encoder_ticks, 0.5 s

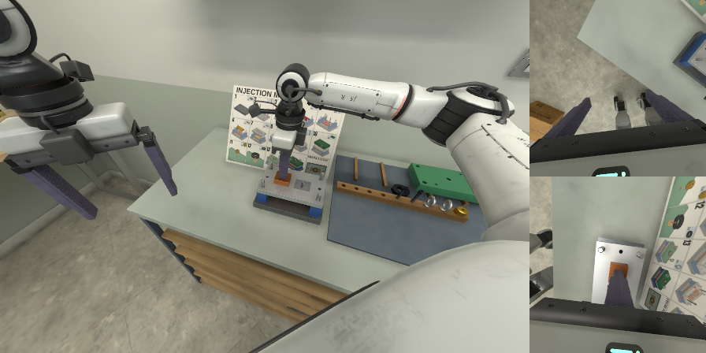R joints 91 48 -86 97 -89 94 1, 482 -239 114, 1 0 -100, 75 -66 1, 0. L joints 107 31 -87 98 107 -100 69, 433 116 224, 0 0 -100, 0 -100 0, 128. Torso joints 377. Base. Camera 142 -31 489, 66 -28 -70, -39 -92 0
3084,2589,1069,3156,1035,3120,2064,0,3270,2401,1062,3166,3263,913,2836,128,377,0,0,2048

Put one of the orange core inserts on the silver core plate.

3101,2601,1080,3169,1054,3145,2066,0,3273,2401,1063,3167,3265,911,2837,128,375,0,0,2048
